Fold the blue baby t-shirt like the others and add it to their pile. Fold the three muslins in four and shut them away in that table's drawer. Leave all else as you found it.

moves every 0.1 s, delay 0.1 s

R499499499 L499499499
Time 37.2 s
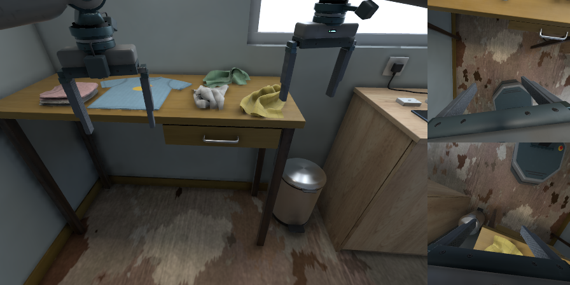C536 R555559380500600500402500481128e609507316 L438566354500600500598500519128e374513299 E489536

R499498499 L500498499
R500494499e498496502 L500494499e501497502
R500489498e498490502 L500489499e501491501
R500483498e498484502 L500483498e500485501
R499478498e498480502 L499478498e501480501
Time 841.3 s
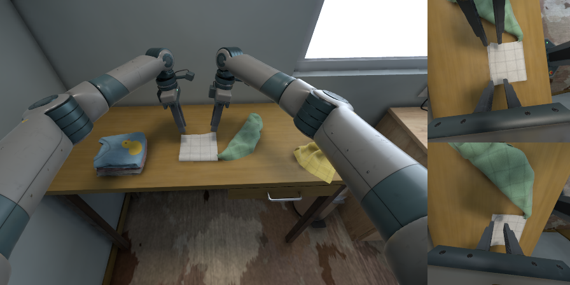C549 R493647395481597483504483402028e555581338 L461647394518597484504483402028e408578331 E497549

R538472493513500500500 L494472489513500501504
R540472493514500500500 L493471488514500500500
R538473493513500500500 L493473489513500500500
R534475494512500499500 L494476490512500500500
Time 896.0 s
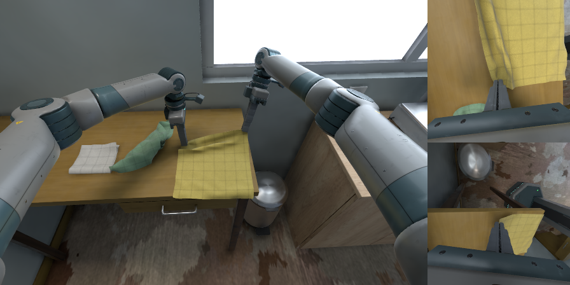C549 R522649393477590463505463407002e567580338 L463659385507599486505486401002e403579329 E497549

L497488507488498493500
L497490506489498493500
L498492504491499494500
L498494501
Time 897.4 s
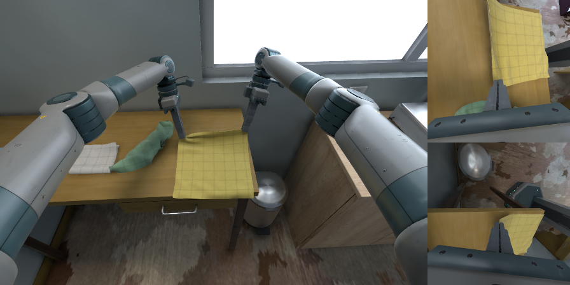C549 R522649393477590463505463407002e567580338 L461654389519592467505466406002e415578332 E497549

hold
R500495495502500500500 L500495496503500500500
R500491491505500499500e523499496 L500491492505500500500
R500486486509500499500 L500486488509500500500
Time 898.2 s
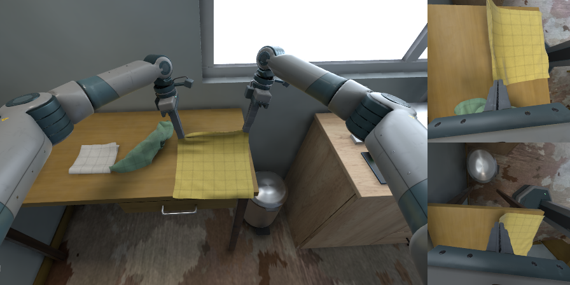C549 R522644387479595477505478403002e584580334 L461648384518597481505480402002e399576329 E497549

R500487476514500498500 L500487479513500501500
R500489474513500498500 L500489478512500501500
R500490473512500498500 L500491477511500501500
R500492473512499498500 L500492476511500501500
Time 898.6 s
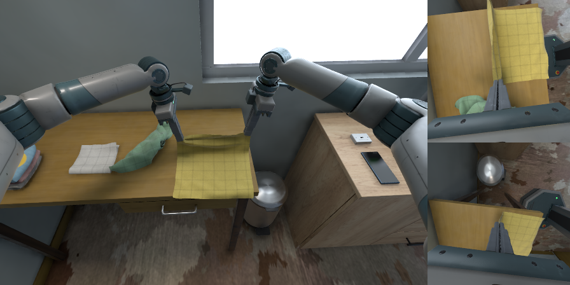C549 R522640380482598494504494400002e597580328 L461644377517599497506496400002e386574324 E497549

R500493472512499498500 L500492476511500502500
R500494472512500498500 L500493476511500502500
R500495473511500498500 L500495476510500502500
R500496476510500498500 L500497479509500502500
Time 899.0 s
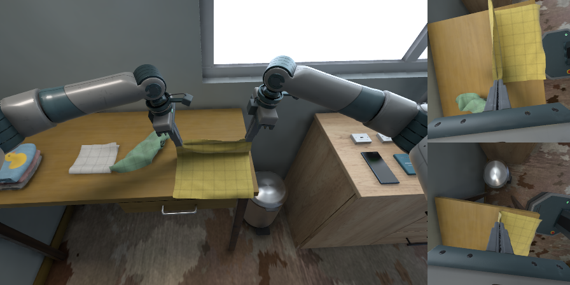C549 R522637371484598508505509401002e606580324 L461642369514598510506509401002e378574320 E497549

R500498481507500499500 L500498483507500501500
R500498488504500499500 L500499489
R500499494
hold
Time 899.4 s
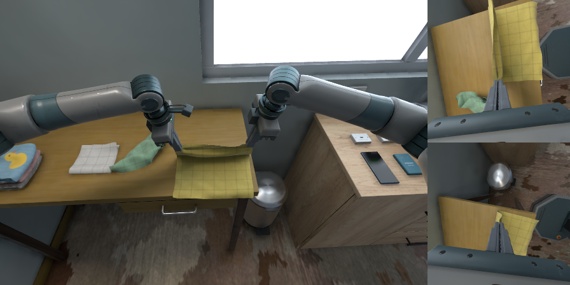C549 R522637365485598516505517402002e610581321 L461642364513598518505517402002e374574318 E497549

hold
hold
R500499498501500500500
hold
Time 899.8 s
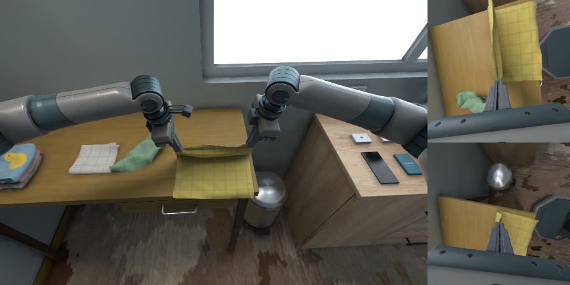C549 R522637365486598516505517402002e610581321 L461642364513598517505517402002e374574318 E497549

R500499499 L500499500
hold
hold
hold
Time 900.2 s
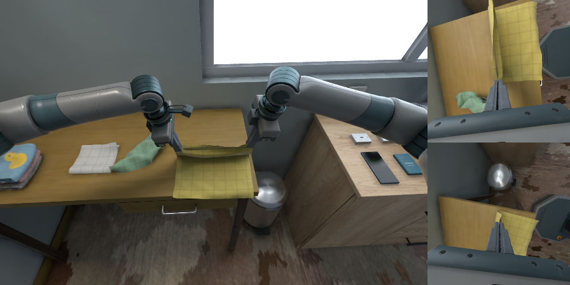C549 R522637365486598517505518402002e610581321 L461642364513598517505517402002e374574318 E497549

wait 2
L499499500
R498499501 L498499501 B498499500
R497499503 L497499503 B496497500
R496499504 L496498504 B495496500
R495499506 L494498506e500495501 B494495500
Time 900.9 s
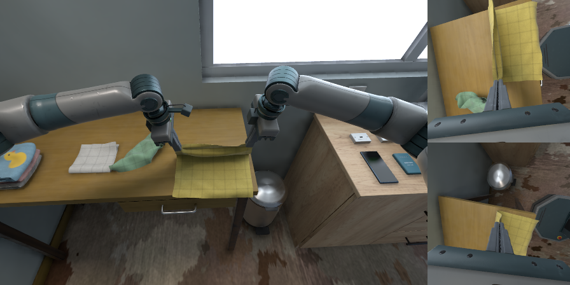C549 R522637365486598517505518402002e609581321 L461642365513598517506517402002e374574318 E497549

R493499509 L492499509 B492494501
R491499511 L491499511 B490492501
R490499511 L490499512 B489492501
R490499512 L490498512501501501500 B488491501
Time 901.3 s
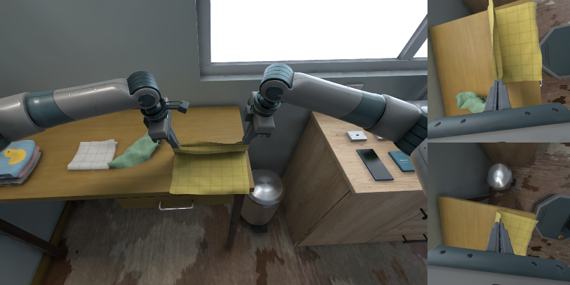C549 R519637369486598517505517402002e606581323 L458642368514598517505517402002e373573318 E497549

R489499513 L488499513 B488491501
R488499514 L488499514 B488491501
R488499514 L488499515 B488491500
R488499514 L488499515 B488491500
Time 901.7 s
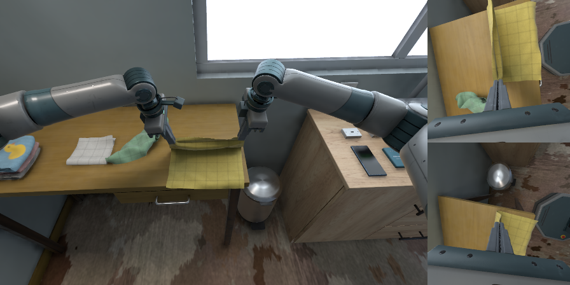C549 R515637374486598516505517402002e601581326 L454642374513598517504517402002e372572318 E497549

R489499513 L489499514 B489491501
R490499512501501500500e486496508 L490499512 B489492501
R491499511 L490499511 B490493501
R491498510 L491499510 B492493500
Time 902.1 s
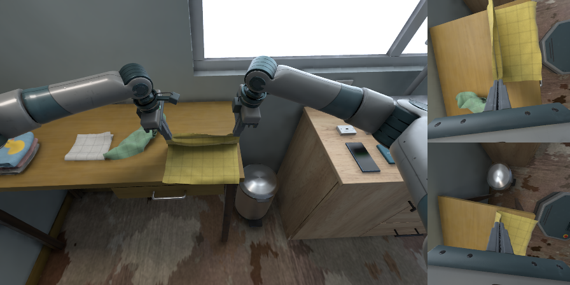C549 R511637378486598517505517402002e596580329 L450642378513598517504517402002e372572318 E497549

R492498508 L492499509 B493494500
R495500507 L495499507 B495496501
R496499504 L496499504 B497498501
R497499502
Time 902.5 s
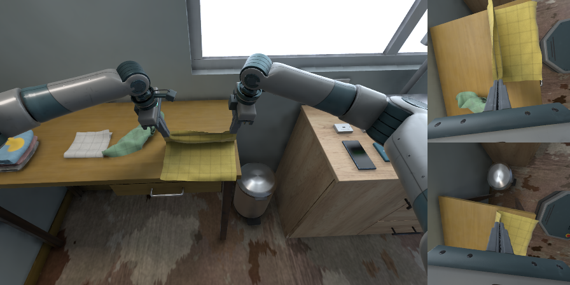C549 R509637382486597517504518402002e593579330 L448642382513598518504517402002e372572317 E497549

hold
hold
hold
hold
hold
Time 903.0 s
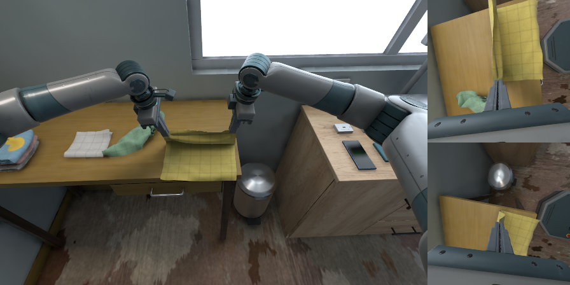C549 R509637382486597517504518402002e593579330 L448642382513598518505517402002e372572317 E497549

hold
hold
R500501495503500500500 L500500496502500500500
R500502490505500500500 L500500492505500500500
R501505483509500499500 L501502487508500501500
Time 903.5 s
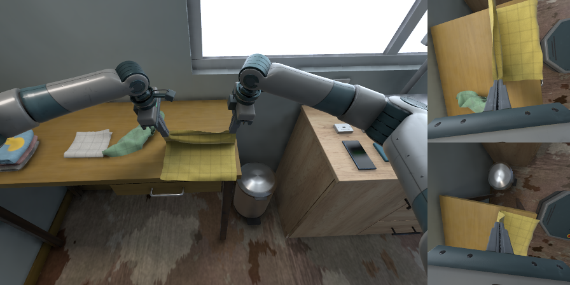C549 R509638381486597519504520402002e593580330 L447642381513597519504518402002e372572317 E497549

R501506478511500499500 L501502484510500501500
R501508475513501499500 L501504481512500501500
R501509474514501500500 L501505480513500501500
R500511474515500500500 L501507480514500501500
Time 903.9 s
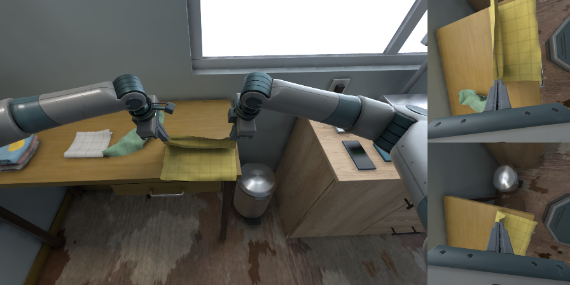C549 R509640375487594532504532405002e598583327 L448643376512594531504530405002e367573313 E497549

R500511475516500500500 L501507481514500502500
R500512476515500499500 L501508481514500502500
R500512477515501499500 L501508482514500501500
R501513479514501499500 L501509482513500501500
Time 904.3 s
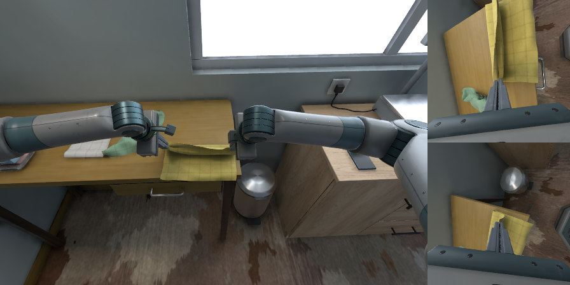C549 R509644367488587548504549413002e601589323 L448646370510588546504546411002e363578308 E497549

R500513479514501500500 L500509483512499501500
R500514480514501500500 L500510484512499502500
R500515481513501500500 L500511484512499502500
R500515482513501499500 L501512485512499502500
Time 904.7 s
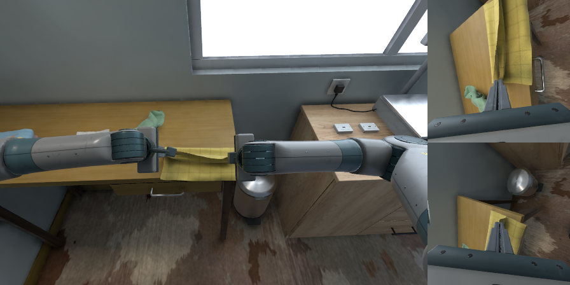C549 R509649360488578562503563422002e601598319 L448650365508581558503558419002e361585304 E497549

R500515483513501499500 L501513486512499501500
R500516484513501499500 L501513486511499501500
R500515486512501500500 L500512487511499501500
R500512489510500500500 L500510490509500501500
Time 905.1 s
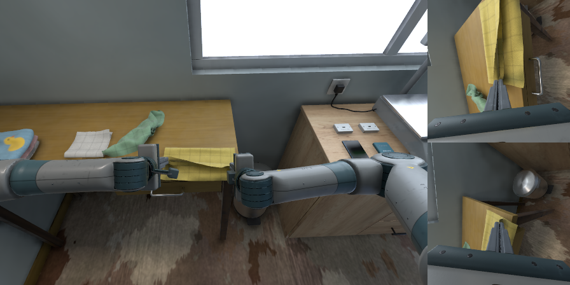C549 R509655355490568573503574432002e600607314 L448654360507572569503569427002e361593300 E497549

R500509492508500500500 L500508492507500501500e502512494
R500506495 L500505495
hold
hold
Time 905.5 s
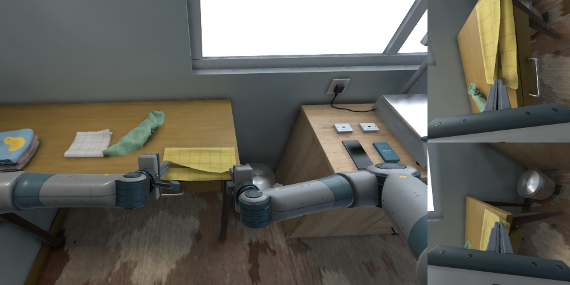C549 R509658352490561579503579439002e599612311 L448657358506567574503574433002e361598297 E497549

hold
hold
R501499499
hold
R501499500
R501499500
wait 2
L501499499501500500510
L500499499501500500505
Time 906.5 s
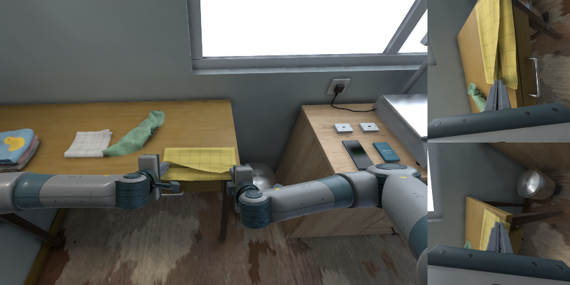C549 R509658352490561579503579439002e599613311 L448657358506567574503574433002e361598297 E497549

hold
L500499499
L501499499500500501508
L501498499
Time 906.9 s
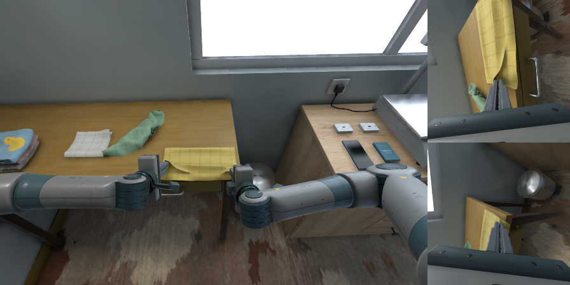C549 R509658352490561579503579439002e599613311 L448657358506566575503575433003e361599297 E497549

L501498498500500500507
R501500498 L500497497
R501499498501500500500 L500497496500500500506
Re500498501 L500496495
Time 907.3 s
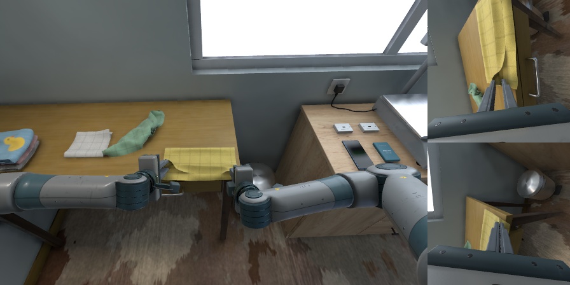C549 R509658352490561579503579439002e599613311 L448657358506567574503574433019e361599297 E497549

R500499498502500500500 L500496494
L500495493499500500500
R500500498502500500500 L501494491498500500503
L501490488497500500500
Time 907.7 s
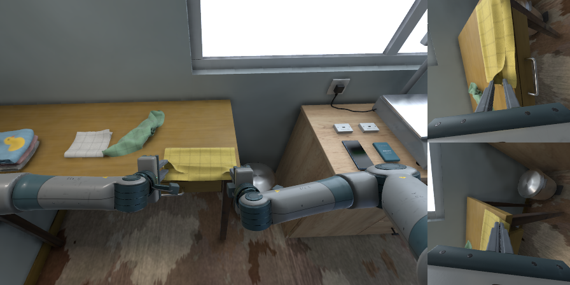C549 R509658352490560580503580440002e599613311 L448656356506567574503574433025e361598296 E497549

L502488486497500500500
R501499499501500500500 L501488487497499500500
L501490488497500500500
R500499499501500500500 L501492492497500500500
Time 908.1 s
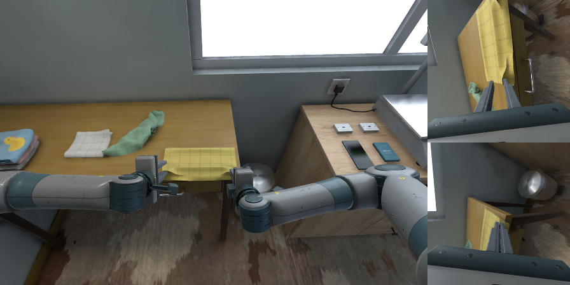C549 R509658352490559580503581441002e599613310 L448653352506569572503572431028e361597297 E497549

R500499499501500500510 L501493495497500500500
R500498499501500500506 L501494497497499500500
L501493498497499500503
R500498498501500500504 L502492498496499500500
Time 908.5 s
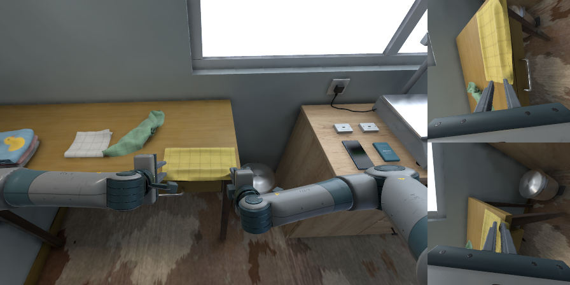C549 R509658352490558581503581442005e599613310 L448650350505572569503569428028e361596298 E497549

R500498498501500500508 L503492498495500501500
R500498498 L504491499494500501500
R500497498501500500505 L504490500493499500500
R501497497502500500500 L505488501490494498500
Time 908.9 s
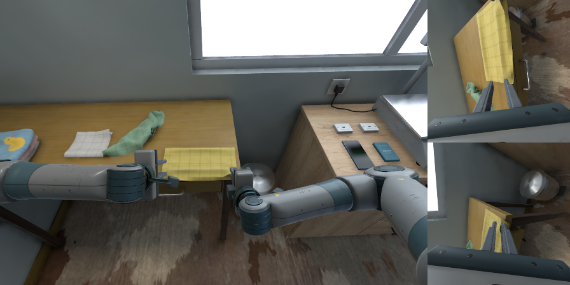C549 R509658352490557581503582443014e599614310 L449648350505576565503565424031e362593301 E497549

R501497496502500500504 L507488502488490497500
R501497496502501500500 L510487505487486496500e520488524
R500497496502501500504 L511488506486485495500
R500497495503501500500 L513488508486484495500
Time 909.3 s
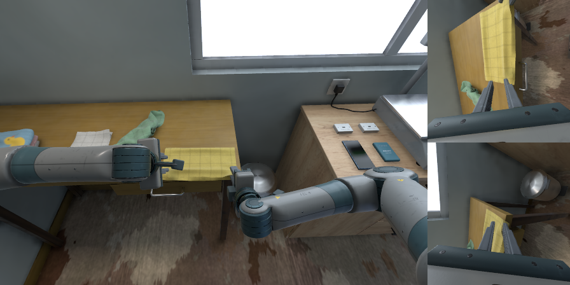C549 R509657351490556582503583444023e599614309 L451644351501583555513555417031e366590306 E497549

R500498494503501499500 L515490509486483494500
R500498492503501500500 L517491510488482494500
R500499491504501500504 L520493511489481493500
R501499489504501500500 L522494513490480493500
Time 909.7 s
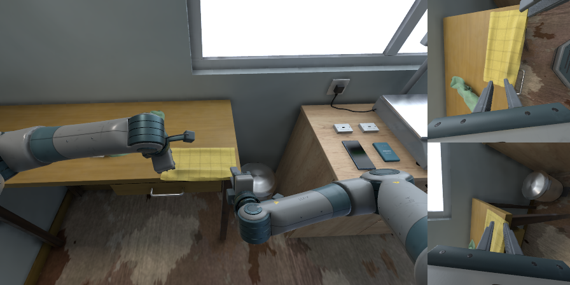C549 R509657349492553584503585447027e597616309 L456641354498591541533540414031e374588314 E497549

R501500488505500500500 L524494515490479493500
R501500489505500500500 L526495516490479493500
R500501489504501500504e496506498 L527496515490480493500
R500500492504501499500e495505499 L526497514490480493500
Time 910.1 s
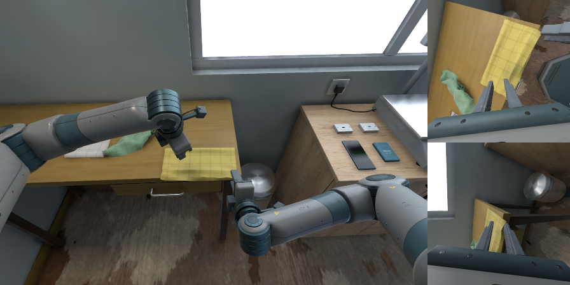C549 R509657345492549587502587451031e597619306 L464640359497596529556525421031e385589320 E497549

R500500494504501499500e496505499 L526497514491480494500e530496515
R500501496504501500500e497505498 L525498513493480495500e530495514
R500501497504501500500 L525499513495480497500e530495513
R500502498 L524500512496481498500e529493512
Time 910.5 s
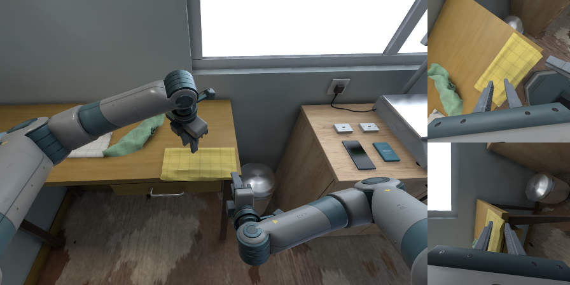C549 R509657343493545589502589455035e595621305 L473639364498599517575512435031e396588325 E497549

R500502499503501499504 L524500512497481498500e528490512
R500503499503501500500 L524501511497481498500e528491511
R499504499504501500500 L524502511497481498500e529496509
R499504499 L524502511497481498500
